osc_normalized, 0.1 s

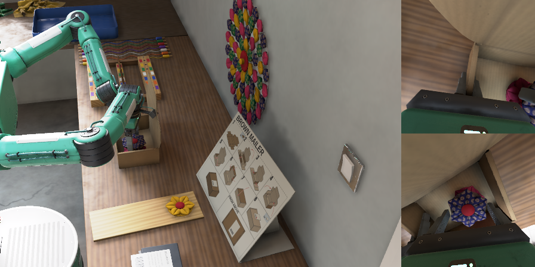R 575 -55 867, 0 0 -100, -33 -94 0, 92. L 599 93 821, 48 1 -88, 2 -100 0, 9. Base. Camera 478 -1476 1963, 20 77 -60, 97 -23 3

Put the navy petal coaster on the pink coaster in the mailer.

[-0.002, 0.002, -0.060, 0.000, 0.000, 0.000, -0.61, 0.000, 0.000, 0.000, 0.000, 0.000, 0.000, 0.86, 0.000, 0.000, 0.000]
